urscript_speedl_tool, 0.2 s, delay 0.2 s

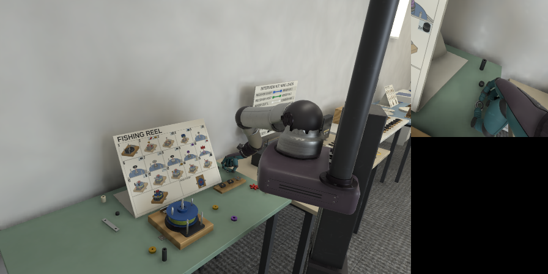R 165 729 1392, -25 94 -25, -69 1 72, 8, tips 18 30 107, 18 62 108, 6 44 67, -10 40 60, -21 40 54. Base. Camera 732, 2 35 94, 100 -6 0

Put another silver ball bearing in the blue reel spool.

speedl(in_tool([0.140, -0.054, -0.122, 0.03, 0.00, -0.08]), a=5)
rq_move(241)
set_thumb([0.000, 0.000, 0.000])
set_index([0.000, 0.000, 0.000])
set_middle([0.000, 0.000, 0.000])
set_ring([0.000, 0.000, 0.000])
set_little([0.000, 0.000, 0.000])
set_base([0.000, 0.000, 0.00])
